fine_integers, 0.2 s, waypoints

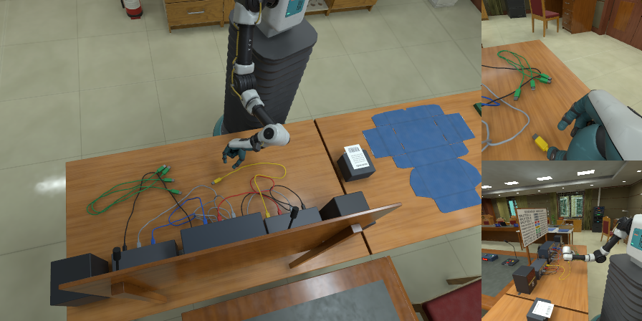R 387 -481 128, 23 -49 -84, -91 -42 0, 14, tips 15 26 124, 15 68 125, 6 43 74, -10 40 66, -22 39 60. Base. Camera 814 -818 1231, -33 31 -89, 55 83 8
38717,-48103,12791,23207,-14738,6874,1431,1518,2627,12436,1490,6769,12517,616,4348,7402,-995,4003,6573,-2158,3874,5952,0,0,0

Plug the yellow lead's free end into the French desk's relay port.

38806,-48119,12751,23298,-14605,6944,1339,1505,2638,12435,1482,6751,12502,575,4318,7393,-1001,4014,6556,-2086,3883,5905,1243,1916,-500
